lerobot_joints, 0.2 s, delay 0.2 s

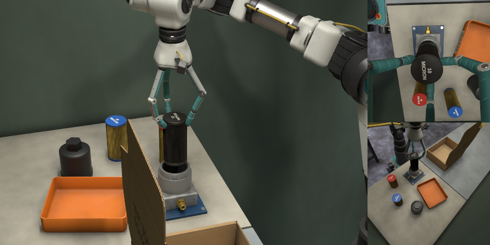R joints 115 45 -89 98 -75 103 -102, 504 -159 1054, 0 0 -100, 91 -41 0, 49, tips 0 -33 198, 23 16 199, -25 18 199. Torso joints 277. Base. Camera 673 1050 1739, -14 -86 -49, -99 16 0
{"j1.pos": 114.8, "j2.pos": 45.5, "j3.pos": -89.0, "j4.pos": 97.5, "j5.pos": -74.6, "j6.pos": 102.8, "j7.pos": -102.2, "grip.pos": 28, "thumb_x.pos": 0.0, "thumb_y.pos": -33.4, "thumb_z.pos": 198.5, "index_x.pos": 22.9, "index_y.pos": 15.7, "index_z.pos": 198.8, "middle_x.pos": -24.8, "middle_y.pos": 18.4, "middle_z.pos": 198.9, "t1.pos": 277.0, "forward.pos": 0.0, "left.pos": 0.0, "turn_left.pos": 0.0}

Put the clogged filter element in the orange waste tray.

{"j1.pos": 115.3, "j2.pos": 42.9, "j3.pos": -88.7, "j4.pos": 91.4, "j5.pos": -75.1, "j6.pos": 104.2, "j7.pos": -105.6, "grip.pos": 19, "thumb_x.pos": 0.0, "thumb_y.pos": -6.1, "thumb_z.pos": 190.9, "index_x.pos": -7.2, "index_y.pos": -4.3, "index_z.pos": 186.0, "middle_x.pos": 6.8, "middle_y.pos": -3.7, "middle_z.pos": 186.1, "t1.pos": 277.0, "forward.pos": 0.0, "left.pos": 0.1, "turn_left.pos": 0.0}
